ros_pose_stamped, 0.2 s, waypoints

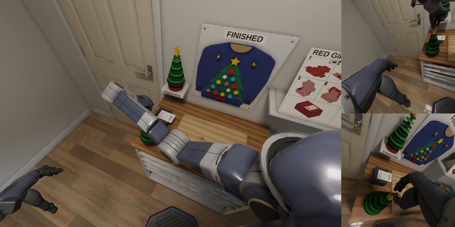R 603 -79 298, 0 0 -100, 34 -94 0, 13, tips 13 34 124, 23 60 125, 6 65 124, -10 43 56, -22 42 51. L 332 272 366, 0 -26 -97, -100 0 0, 96, tips 15 12 123, 21 -106 124, 4 -106 125, -13 -107 122, -28 -104 102. Base. Head -22 50. Camera 105 -27 855, 59 -24 -77, -37 -93 0
right_pose: {position: {x: 0.6027, y: -0.0792, z: 0.2976}, orientation: {x: -0.985, y: -0.174, z: 0.001, w: 0.000}}
right_gripper: {position: 0.0135}
right_thumb: {thumb_x: 0.0125, thumb_y: 0.0339, thumb_z: 0.1238}
right_index: {index_x: 0.0231, index_y: 0.0595, index_z: 0.1247}
right_middle: {middle_x: 0.0064, middle_y: 0.0651, middle_z: 0.1244}
right_ring: {ring_x: -0.0100, ring_y: 0.0431, ring_z: 0.0562}
right_little: {little_x: -0.0219, little_y: 0.0419, little_z: 0.0509}
left_pose: {position: {x: 0.3324, y: 0.2723, z: 0.3656}, orientation: {x: 0.700, y: -0.702, z: 0.091, w: 0.093}}
left_gripper: {position: 0.0960}
left_thumb: {thumb_x: 0.0151, thumb_y: 0.0120, thumb_z: 0.1231}
left_index: {index_x: 0.0211, index_y: -0.1057, index_z: 0.1242}
left_middle: {middle_x: 0.0040, middle_y: -0.1062, middle_z: 0.1253}
left_ring: {ring_x: -0.0125, ring_y: -0.1069, ring_z: 0.1215}
left_little: {little_x: -0.0281, little_y: -0.1044, little_z: 0.1022}
base: {forward: 0.0000, left: 0.0000, turn_left: 0.000}
head: {pan: -0.384, tilt: 0.872}

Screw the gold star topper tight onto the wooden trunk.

right_pose: {position: {x: 0.6031, y: -0.0799, z: 0.3081}, orientation: {x: -0.961, y: -0.276, z: 0.001, w: 0.000}}
right_gripper: {position: 0.0237}
right_thumb: {thumb_x: 0.0142, thumb_y: 0.0279, thumb_z: 0.1238}
right_index: {index_x: 0.0231, index_y: 0.0651, index_z: 0.1247}
right_middle: {middle_x: 0.0064, middle_y: 0.0662, middle_z: 0.1249}
right_ring: {ring_x: -0.0099, ring_y: 0.0410, ring_z: 0.0619}
right_little: {little_x: -0.0214, little_y: 0.0403, little_z: 0.0555}
left_pose: {position: {x: 0.3323, y: 0.2721, z: 0.3655}, orientation: {x: 0.700, y: -0.702, z: 0.091, w: 0.093}}
